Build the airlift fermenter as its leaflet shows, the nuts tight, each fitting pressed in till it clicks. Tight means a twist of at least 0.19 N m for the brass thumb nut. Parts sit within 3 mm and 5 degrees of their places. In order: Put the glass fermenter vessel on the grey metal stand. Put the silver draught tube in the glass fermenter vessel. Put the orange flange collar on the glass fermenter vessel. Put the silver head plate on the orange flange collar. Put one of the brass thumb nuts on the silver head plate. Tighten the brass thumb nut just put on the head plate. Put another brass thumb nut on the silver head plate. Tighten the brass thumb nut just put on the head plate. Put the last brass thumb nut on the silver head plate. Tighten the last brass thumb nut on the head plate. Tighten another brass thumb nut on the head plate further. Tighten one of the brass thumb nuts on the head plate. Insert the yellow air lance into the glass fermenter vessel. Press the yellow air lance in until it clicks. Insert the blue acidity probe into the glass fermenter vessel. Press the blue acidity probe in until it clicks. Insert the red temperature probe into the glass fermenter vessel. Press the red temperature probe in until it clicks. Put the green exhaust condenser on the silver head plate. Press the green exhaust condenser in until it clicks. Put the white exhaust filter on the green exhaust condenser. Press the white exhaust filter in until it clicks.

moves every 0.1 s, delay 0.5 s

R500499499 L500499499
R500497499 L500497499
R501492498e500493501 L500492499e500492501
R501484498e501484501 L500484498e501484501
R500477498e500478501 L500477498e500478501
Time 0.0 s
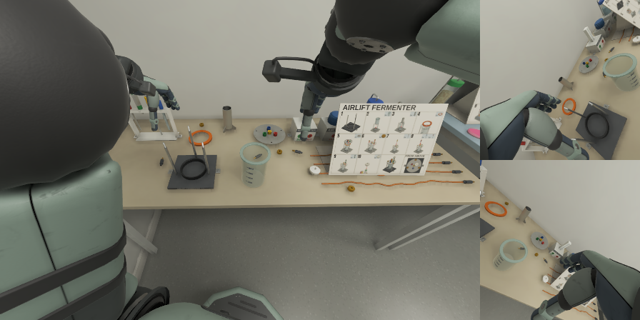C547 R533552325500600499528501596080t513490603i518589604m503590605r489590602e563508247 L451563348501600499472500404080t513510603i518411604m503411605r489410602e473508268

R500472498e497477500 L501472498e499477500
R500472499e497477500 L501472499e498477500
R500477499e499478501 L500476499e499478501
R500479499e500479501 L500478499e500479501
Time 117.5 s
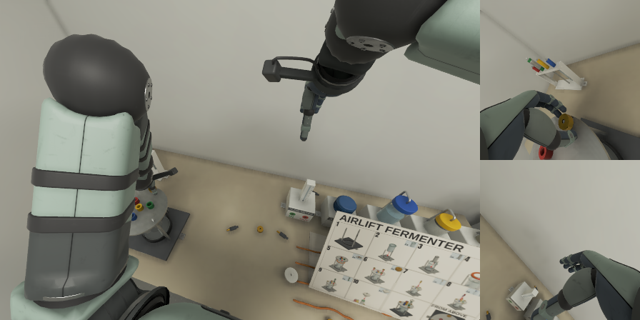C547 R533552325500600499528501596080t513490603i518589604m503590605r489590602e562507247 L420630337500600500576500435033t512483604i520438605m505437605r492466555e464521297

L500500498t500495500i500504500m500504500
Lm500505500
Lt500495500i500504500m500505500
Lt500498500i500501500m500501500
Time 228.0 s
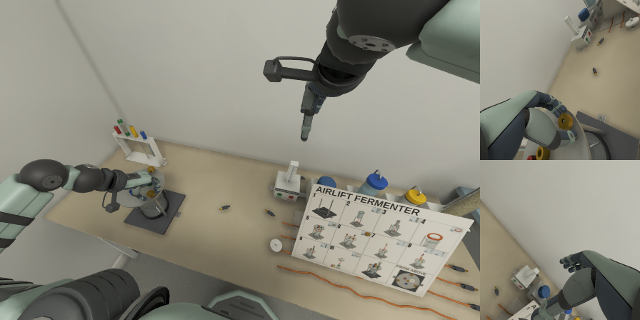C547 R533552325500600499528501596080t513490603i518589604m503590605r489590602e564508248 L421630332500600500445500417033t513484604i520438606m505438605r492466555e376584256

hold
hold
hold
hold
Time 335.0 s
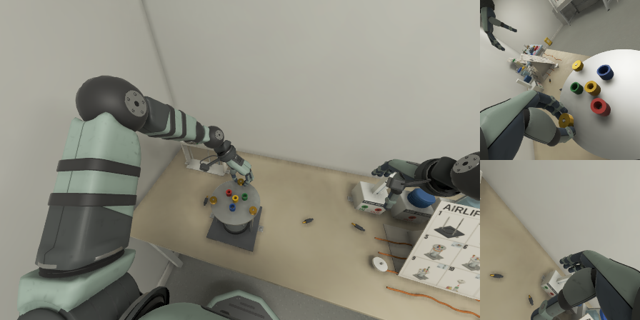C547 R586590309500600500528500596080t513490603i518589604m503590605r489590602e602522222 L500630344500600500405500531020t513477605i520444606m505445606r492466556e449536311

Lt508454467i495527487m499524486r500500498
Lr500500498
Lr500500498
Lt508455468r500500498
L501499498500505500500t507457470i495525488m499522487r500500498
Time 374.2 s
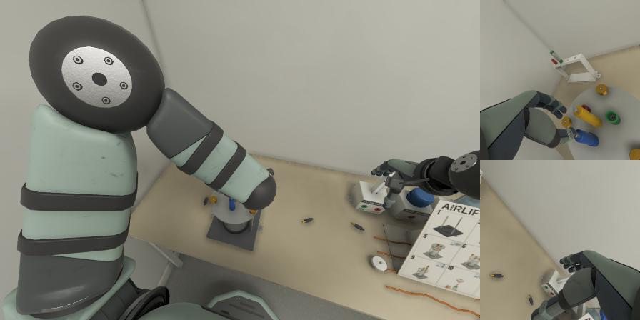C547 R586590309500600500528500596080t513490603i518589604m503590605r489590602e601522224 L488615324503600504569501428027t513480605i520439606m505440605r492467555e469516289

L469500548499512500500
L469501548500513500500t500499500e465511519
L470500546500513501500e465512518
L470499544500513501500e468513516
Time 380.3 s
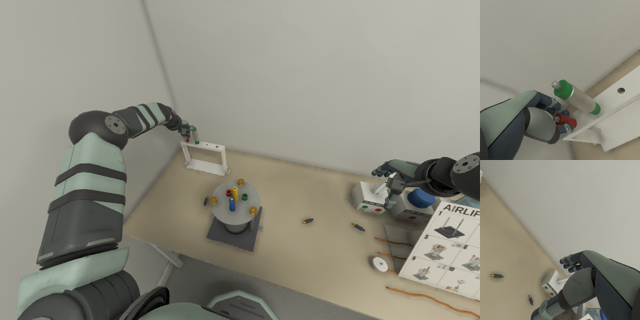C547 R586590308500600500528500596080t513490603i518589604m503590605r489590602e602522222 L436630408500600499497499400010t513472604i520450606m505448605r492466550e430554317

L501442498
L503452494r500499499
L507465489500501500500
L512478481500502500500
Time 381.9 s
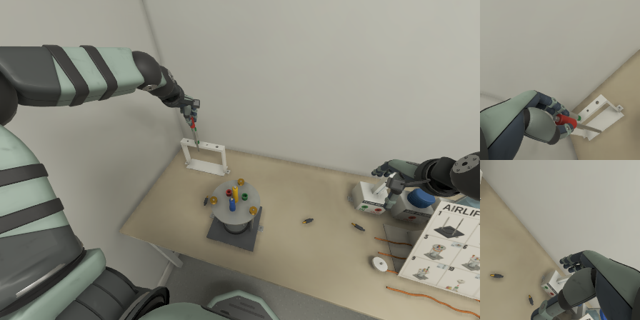C547 R586590309500600500528500596080t513490603i518589604m503590605r489590602e602522223 L458587376499600500486500401010t513472604i520450606m505449605r492464547e425519291

L530497455499504500500e494502498
L525499462499504500500e494504505
L521501468499504500500e497505508
L515503476t500489497r500499500e499505510
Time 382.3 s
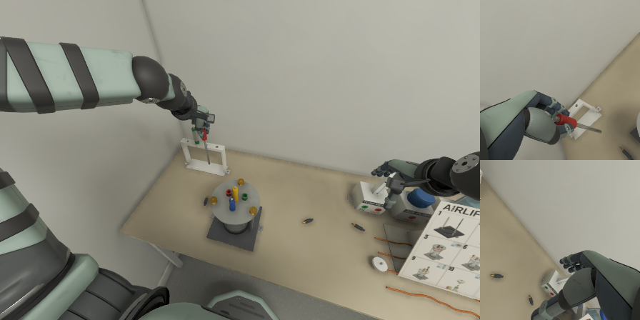C547 R586590309500600500528500596080t513490603i518589604m503590605r489590602e602522223 L472584356499600500479500402010t513472604i520450606m505448605r492464547e424513281

L511504483500502499500e499506511
L506509491e499508514
L502513496e499510516
L499510498e500508512
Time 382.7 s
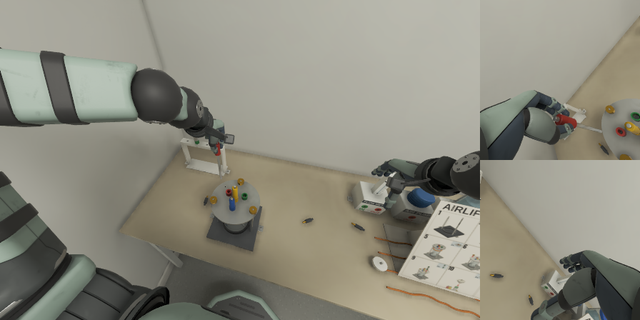C547 R586590309500600500528500596080t513490603i518589604m503590605r489590602e602522223 L485584337499600499473499404010t513472604i520450606m505448605r492464547e422513280

L499504499e500504506
L499500499500500500500
hold
hold
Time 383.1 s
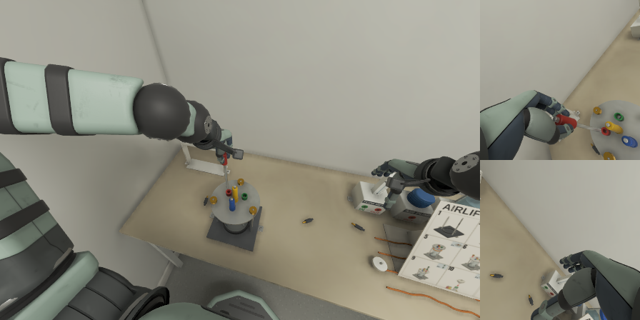C547 R586590309500600500528500596080t513490603i518589604m503590605r489590602e602522223 L488587333500600500471500404010t512473604i520450605m505448605r492463547e422515283

hold
hold
hold
hold
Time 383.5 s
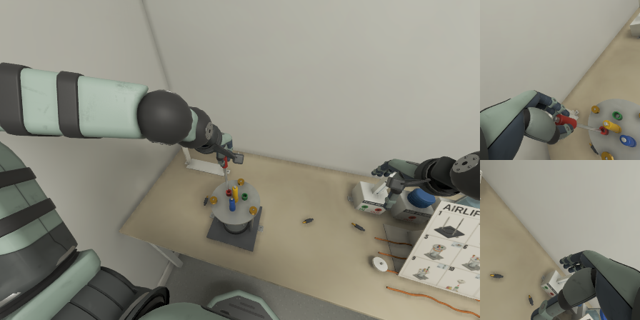C547 R586590309500600500528500596080t513490603i518589604m503590605r489590602e602522223 L488588332500600499471499404010t512473604i520450605m505448605r492463547e421517286

L499500499
hold
Lt502488496i498507497
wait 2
L500500499
L500502499
L501504499
L501505499
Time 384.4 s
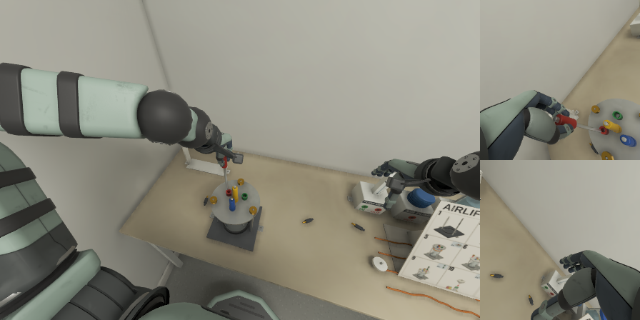C547 R586590309500600500528500596080t513490603i518589604m503590605r489590602e602522223 L488589333500600499471499404010t512473604i520450605m505448605r492463547e421517286

L501504500
L501504500
L501504499
L500505498
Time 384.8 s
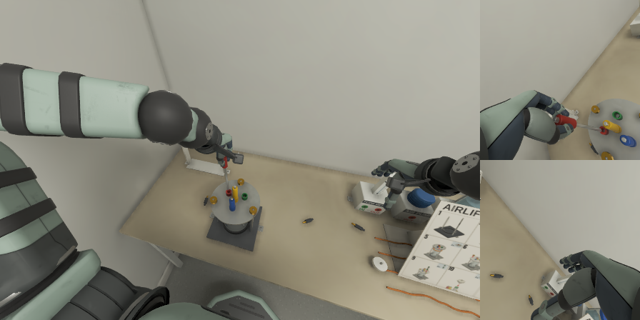C547 R586590309500600500528500596080t513490603i518589604m503590605r489590602e602522223 L488589333500600499471499404010t512472604i520450605m505448605r492463547e422517286

L499505499
L499505499
L499503499
hold
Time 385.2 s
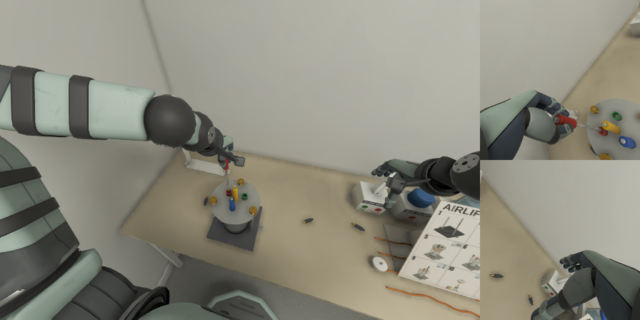C547 R586590309500600500528500596080t513490603i518589604m503590605r489590602e602522223 L489591333500600499471499404010t512472604i520450605m505448605r492463547e423517287

hold
hold
L500509499
L500520500
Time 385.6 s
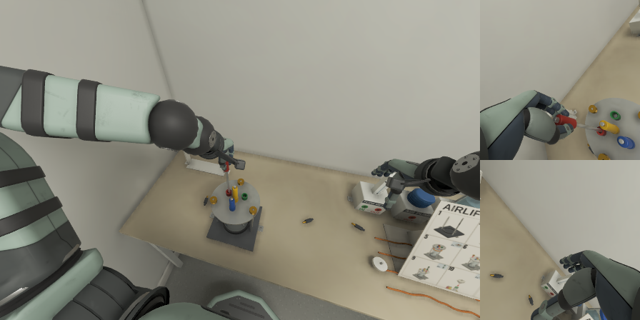C547 R586590309500600500528500596080t513490603i518589604m503590605r489590602e602522223 L489593333500600499471499404010t512472604i520450605m505448605r492463547e423518288

L500531501
L500536501
L500538500
L500537499
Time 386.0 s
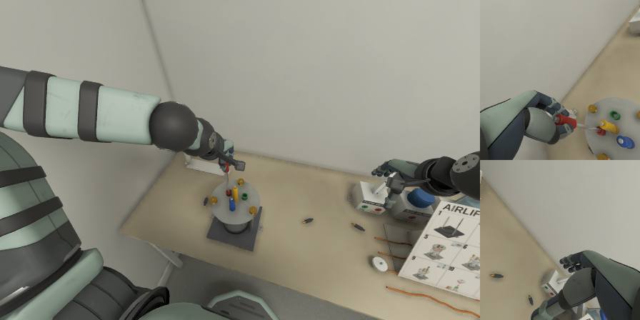C547 R586590309500600500528500596080t513490603i518589604m503590605r489590602e602522223 L489594333500600499471499404010t512472604i520450605m505448605r492463547e423518289

L499533498
L499528498e509516518
L499521499
L499513500t501491497i499505498m500504498
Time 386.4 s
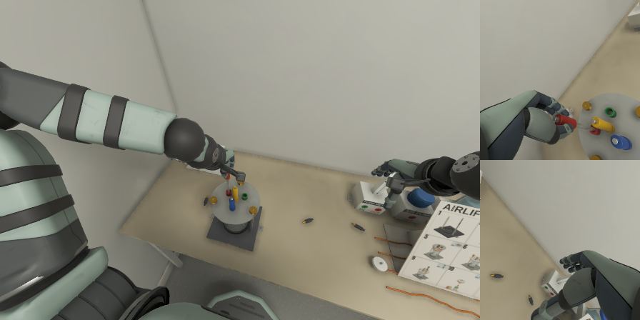C547 R586590309500600500528500596080t513490603i518589604m503590605r489590602e602522223 L489605333499600499471499404010t512472604i520450605m505448605r492463547e427521295

L500506500t500497499i500502499m500501499
Lt500501500i500499500m500499500
hold
Li500499500m500499500
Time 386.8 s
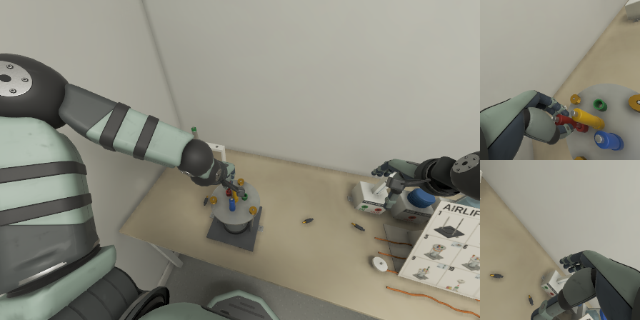C547 R586590309500600500528500596080t513490603i518589604m503590605r489590602e602522223 L489621333500600499471499404010t512472604i520450605m505448605r492463547e432528304

Lt500501500i500499500m500498500
L499499499t500502500i500497500m500497500
Lt500507500i500493500m500494500r500501502
Lt500507500i500493500m500494500r500502505
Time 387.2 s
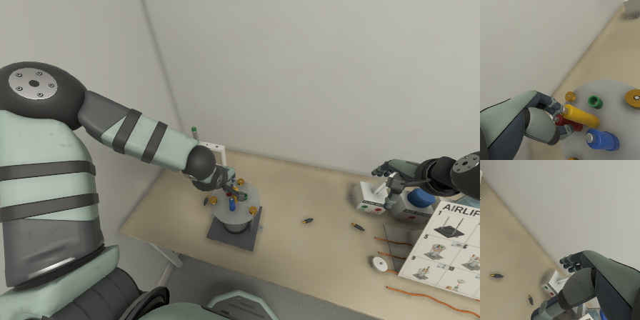C547 R586590309500600500528500596080t513490603i518589604m503590605r489590602e602522223 L489623333500600499471499404012t512474604i520449605m505448605r492463547e433529305

Lt500504500r500502506
Li500497500m501498500r500501505
Lr500501503
Lt501500500
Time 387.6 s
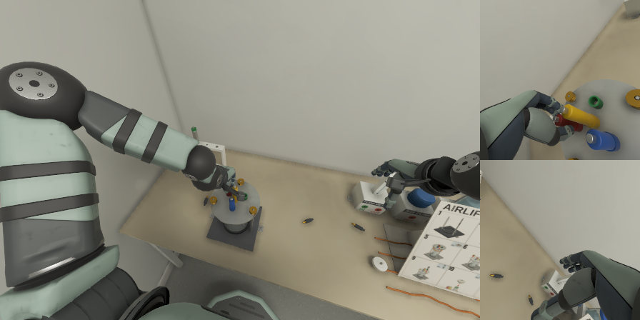C547 R586590309500600500528500596080t513490603i518589604m503590605r489590602e602522223 L489623333500600499471499404016t512476604i520448605m505446605r492463547e433529305

Lr500500501
Lr500500501
hold
hold
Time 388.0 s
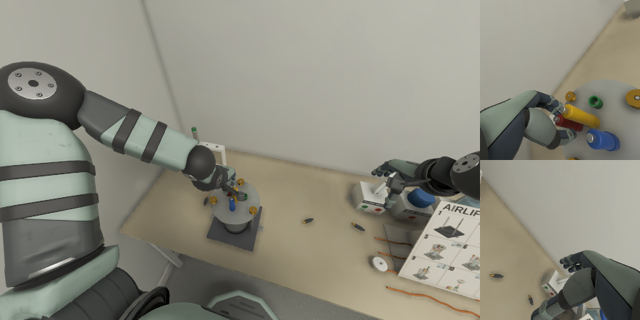C547 R586590309500600500528500596080t513490603i518589604m503590605r489590602e602522223 L489623333500600499471499404028t512481604i520441605m505440605r492466553e433529305

L499489499
L499479500
L501476505
L503481511
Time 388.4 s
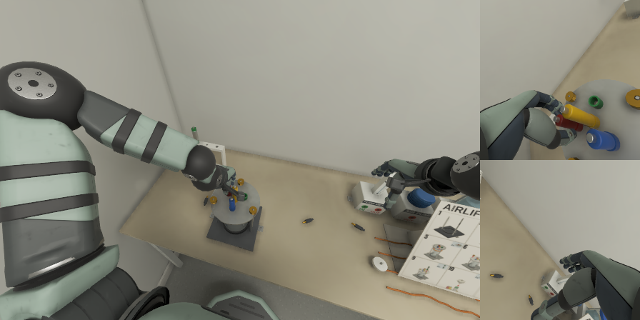C547 R586590309500600500528500596080t513490603i518589604m503590605r489590602e602522223 L489623333500600499471499404029t513481604i520440605m506440605r492466555e433529305

L503490514
L502498512
L501501507
L500501501
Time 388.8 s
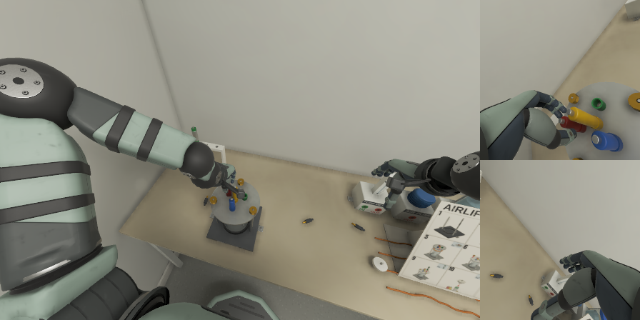C547 R586590309500600500528500596080t513490603i518589604m503590605r489590602e602522222 L489619333500600499471499404029t513481604i520440605m506440605r492466555e431527302

L499501498
L499503497
L499505498
L499507498
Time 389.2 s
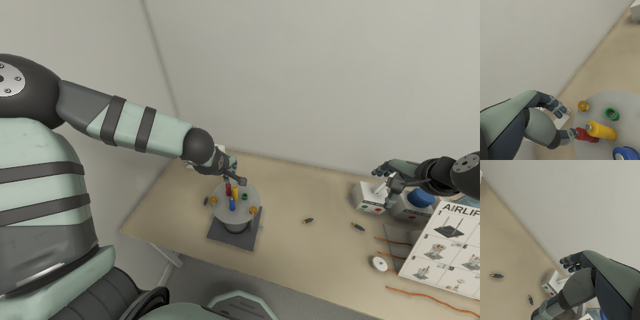C547 R586590309500600500528500596080t513490603i518589604m503590605r489590602e602522223 L491615339500600499471499404029t513481604i520440605m506440605r492466555e430526301

L498509499
L498511498t499503501
hold
hold
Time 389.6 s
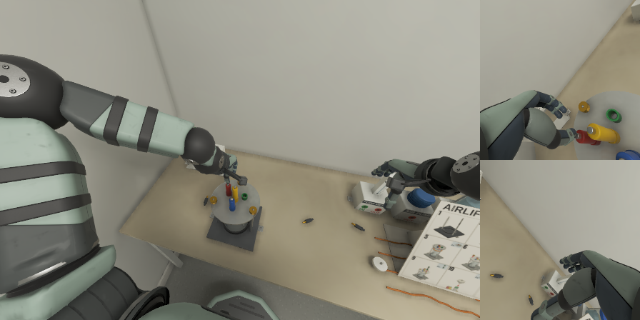C547 R586590309500600500528500596080t513490603i518589604m503590605r489590602e602522223 L491615339500600499471499404028t513481604i520440605m506440605r492466555e431526302

Lt501504502
Lt502505502
L497508499t502505502
L497495499t502505502
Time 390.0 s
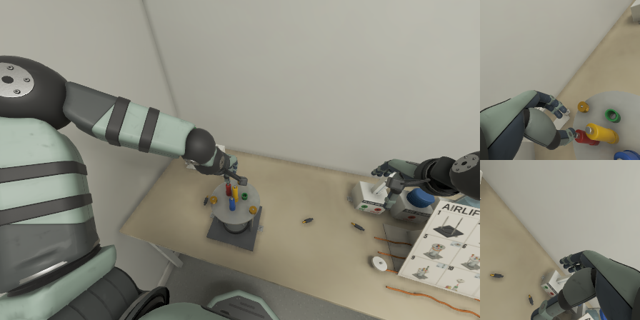C547 R586590309500600500528500596080t513490603i518589604m503590605r489590602e602522224 L491615339500600499471500404027t512479603i520440605m506440605r492466555e431526303

L496481501t502508501i500498500m500498500e492494491
L489471514t501507500i500496500m500496500e481497490
L479472528t500502499
L472482540
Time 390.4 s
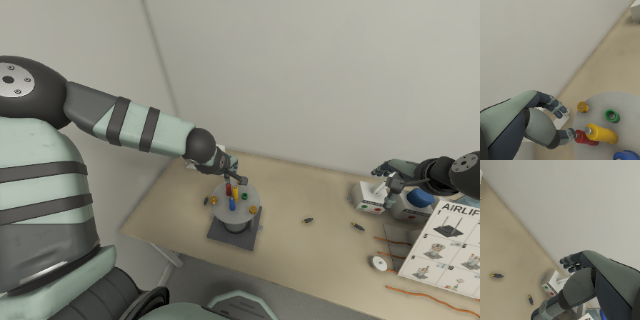C547 R586590309500600500528500596080t513490603i518589604m503590605r489590602e602522224 L491615339500600499471499404027t511480604i520440605m506440605r492466555e431526303

L469490547
L468495549t499499500
L468495549
L468495547501500500500
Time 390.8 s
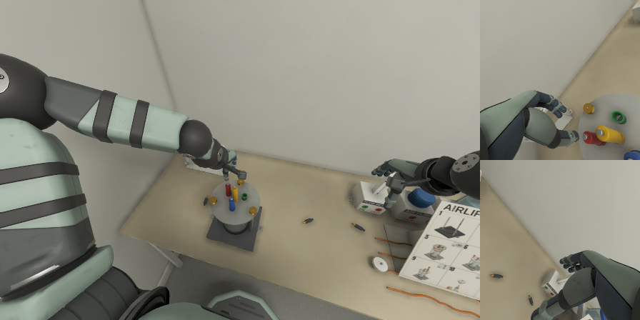C547 R586590309500600500528500596080t513490603i518589604m503590605r489590602e601522222 L488607343500600499471499404037t513487605i520437605m506437605r492466555e424525298

L468494547
L468494547
L469494547
L469494548
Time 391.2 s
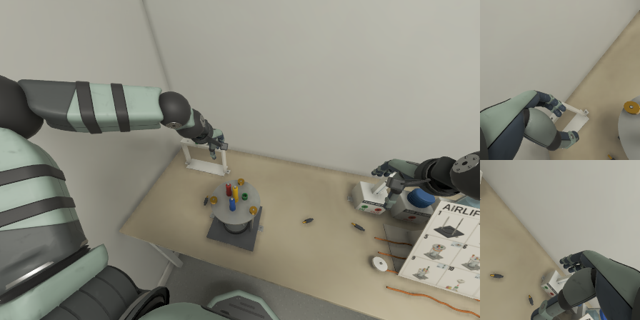C547 R586590309500600500528500596080t513490603i518589604m503590605r489590602e602522223 L477604360500600499471499404037t513486605i520436605m506436605r492466555e419529299

L470495547
L473501542
L477508535
L486514521
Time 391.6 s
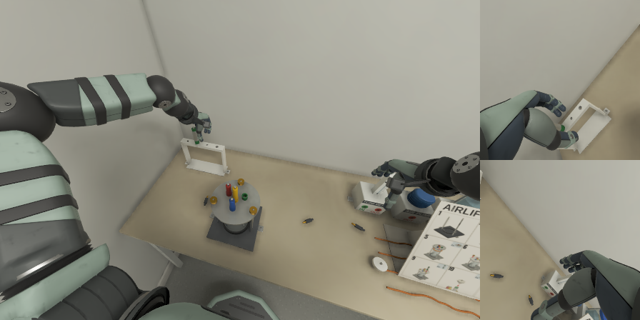C547 R586590309500600500528500596080t513490603i518589604m503590605r489590602e602522223 L464602380500600499471499404037t512486605i520436605m506436605r492466555e418534302

L494515507
L498510500
L500502498
hold
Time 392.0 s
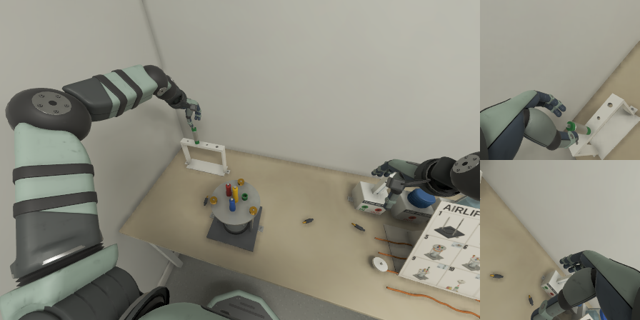C547 R586590309500600500528500596080t513490603i518589604m503590605r489590602e602522222 L452601399500600499471499404037t512486605i520436605m506436605r492466555e425540309

hold
hold
hold
hold
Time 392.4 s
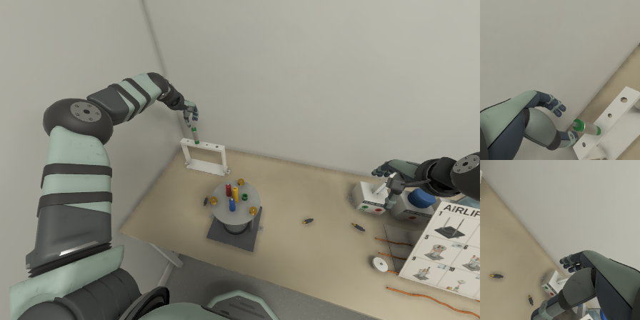C547 R586590308500600500528500596080t513490603i518589604m503590605r489590602e602522222 L448607405500600499471499404037t512486605i520436605m506436605r492466555e428546313

hold
hold
L500499498
hold
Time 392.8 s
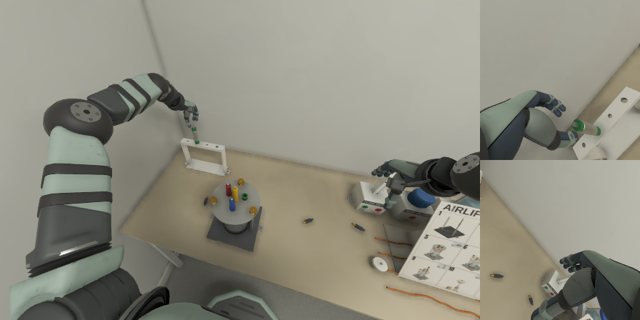C547 R586590308500600500528500596080t513490603i518589604m503590605r489590602e602522222 L448607405500600500471500404037t512486605i520436605m506436605r492466555e428546313

hold
L499508497
L499517495
L499522496
L500521498
L500518499
L500514498
L500507498
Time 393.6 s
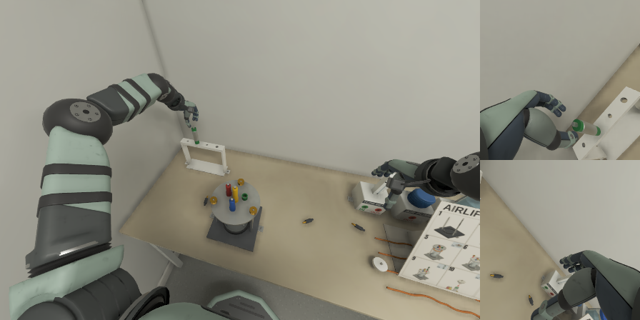C547 R586590308500600500528500596080t513490603i518589604m503590605r489590602e602522222 L448608405500600500471500404037t512486605i520436605m506436605r492466555e427546313

hold
hold
Lt500496500i500503500m500503500
Lt500492500i500507500m500507500
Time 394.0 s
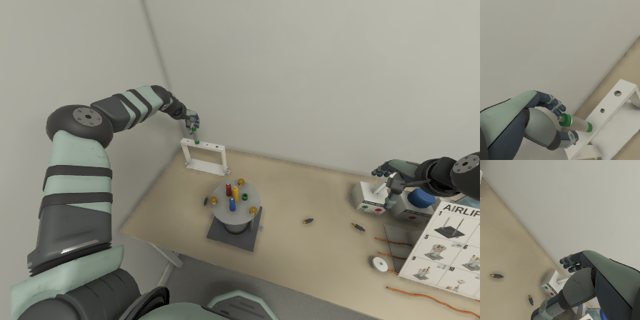C547 R586590308500600500528500596080t513490603i518589604m503590605r489590602e602522222 L448617404500600500471499404037t512486605i520436605m506436605r492466555e426549314

Lt500489500i500509500m500510500
Lt500489500i500511500m500511500
Lt500495500i500505500m500505500
Lt500498499i500500499m500501500
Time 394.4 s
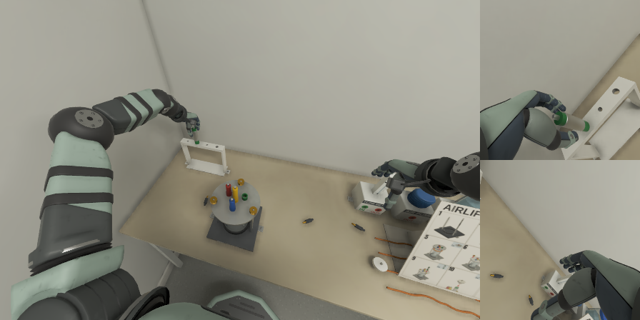C547 R586590308500600500528500596080t513490603i518589604m503590605r489590602e602522222 L448619404500600500471500404037t512485605i520436605m506436605r492466555e425550314

Lt501493497i499501499m500502498r500500499
Lt501488496i499504499m499504498r500500497
Lt501487496i499506499m499506497
hold
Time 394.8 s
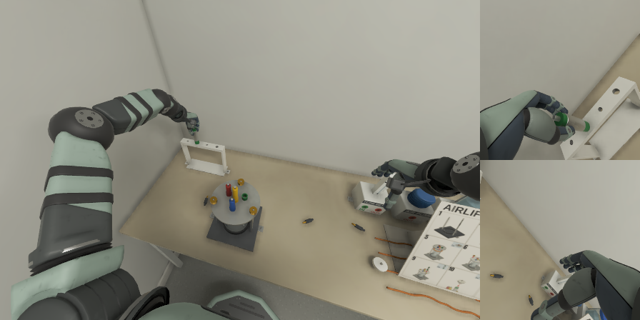C547 R586590308500600500528500596080t513490603i518589604m503590605r489590602e602522222 L448619404500600500471500404018t512476605i520445606m506446606r492466555e425550314

Li499507498r500500498
Lr500500498
Lr500500498
hold
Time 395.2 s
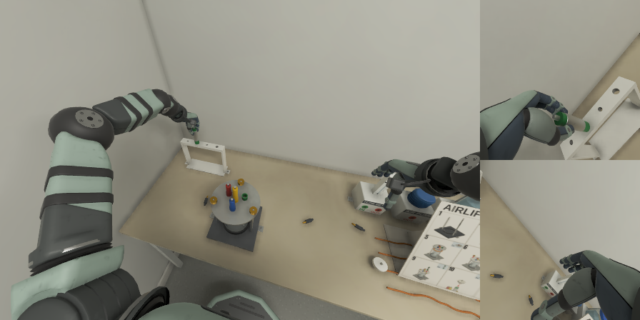C547 R586590308500600500528500596080t513490603i518589604m503590605r489590602e602522222 L448619404500600500471500404017t513474604i520445605m505445605r492466553e425550314

Lr500500498
L500492499
L500479499
L505468492r500499498e500487494
L512465481
L520472469
L527483461
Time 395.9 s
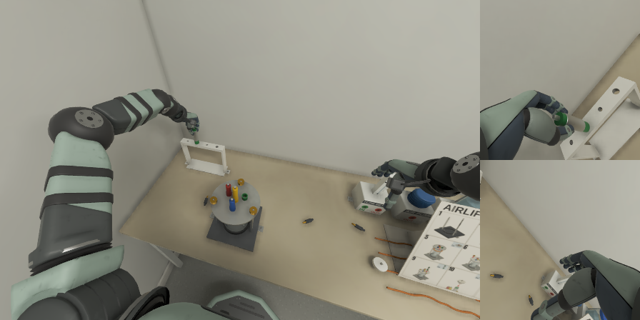C547 R586590308500600500528500596080t513490603i518589604m503590605r489590602e602522222 L448619404500600500471500404016t513474604i520445605m505446605r492466549e425550314

L530492456r500499500
L531494455
L531494455
L532494455
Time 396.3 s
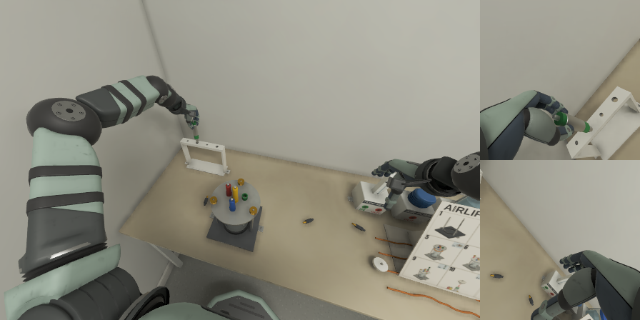C547 R586589308500600500528500596080t513490603i518589604m503590605r489590602e602522222 L452605398500600500471500404016t513474604i520445605m505446605r492465547e422541309

L531494455
L531494455e505489494
L531494456
L531494456
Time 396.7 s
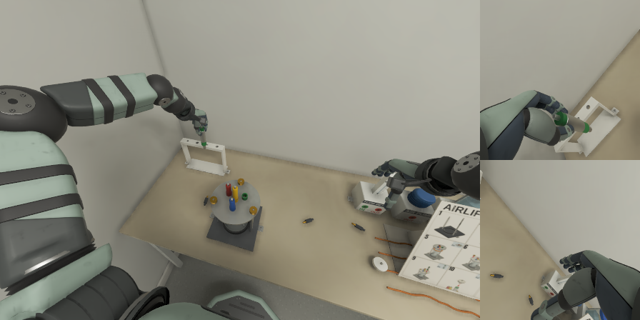C547 R586589309500600500528500596080t513490603i518589604m503590605r489590602e602522222 L465603380500600500471500404016t513474604i520445605m505446605r492464547e418534302

L531494455
L531494455
L531494455
L531494456
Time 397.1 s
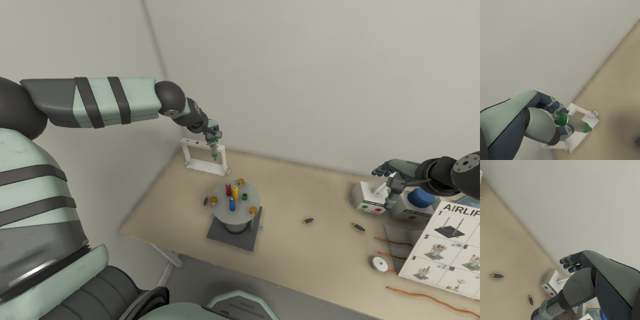C547 R586589309500600500528500596080t513490603i518589604m503590605r489590602e602522223 L478601362500600500471500404016t513474604i520445605m505446605r492464547e419529299

L529497458t500489497
L525503463
L518509473e523496501
L509513486
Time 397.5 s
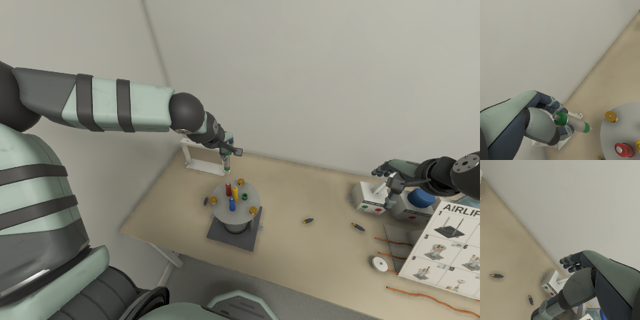C547 R586590309500600500528500596080t513490603i518589604m503590605r489590602e602522223 L489599346500600500471500404016t513474604i520445605m505446605r492464547e425524296

L501512496
hold
hold
hold
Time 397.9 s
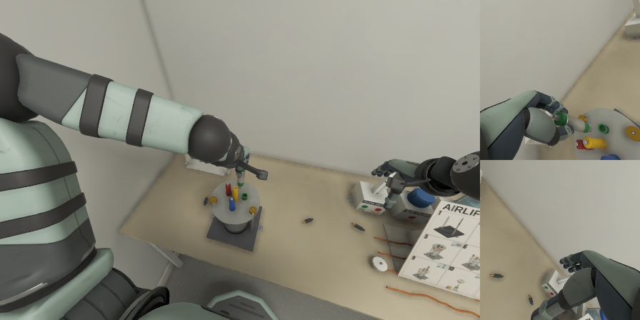C547 R586590309500600500528500596080t513490603i518589604m503590605r489590602e602522223 L501599330499600500471500404016t512475604i520445605m505446605r492464547e436517293

hold
hold
hold
hold
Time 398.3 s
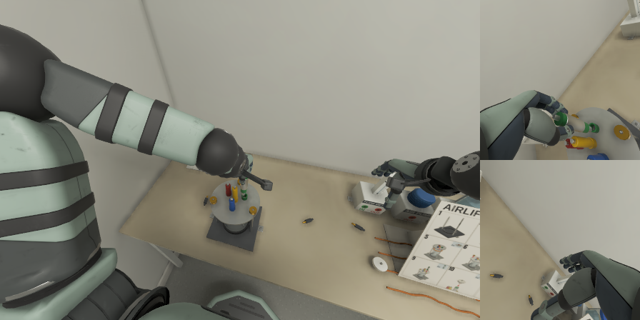C547 R586590309500600500528500596080t513490603i518589604m503590605r489590602e602522223 L502603328500600500471500404016t512475604i520445605m505446605r492464547e440517294

hold
hold
hold
hold
hold
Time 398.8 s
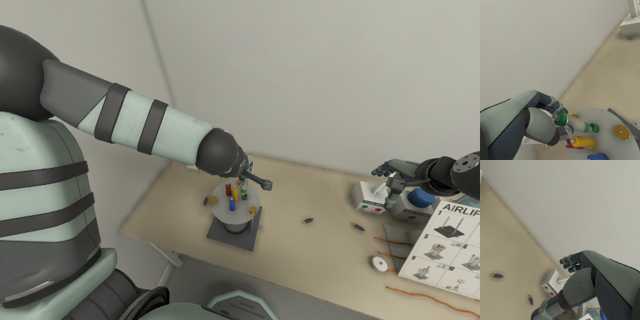C547 R586590309500600500528500596080t513490603i518589604m503590605r489590602e602522223 L502603328500600500471500404016t512475604i520445605m505446605r492464547e440517294

L499501500
L500503501
L501504501
L502504501
L502504500
L501504499
L499504499
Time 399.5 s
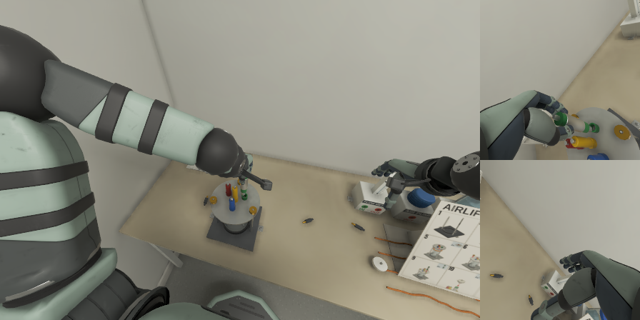C547 R586590309500600500528500596080t513490603i518589604m503590605r489590602e602522223 L502603328500600500471500404016t512475604i520445605m505446605r492464547e440517295

L499505499
L499504499
hold
hold
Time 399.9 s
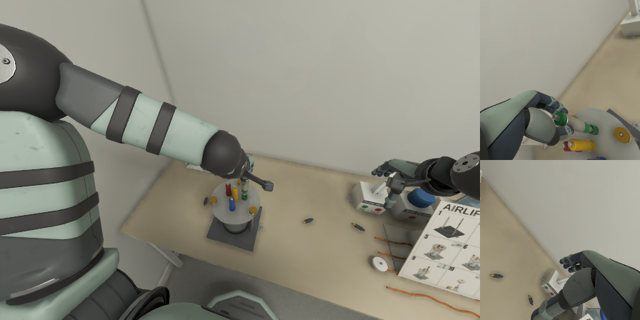C547 R586590309500600500528500596080t513490603i518589604m503590605r489590602e602522223 L503605329500600500471500404016t512475604i520445605m505446605r492464547e442518296

hold
L498504499
L497509500
L497510500
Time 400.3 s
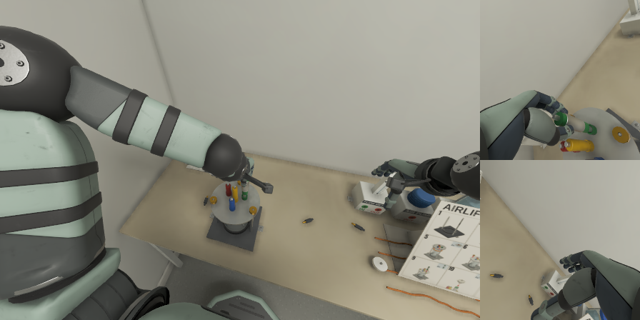C547 R586590309500600500528500596080t513490603i518589604m503590605r489590602e602522223 L503607329500600500471500404016t512475604i520445605m505446605r492464547e443519297

L498508500t500491498i499505499m500504499
L499504499t500497500i500502500m500501500
Lt500501500i500499500m500499500
hold
Li500499500
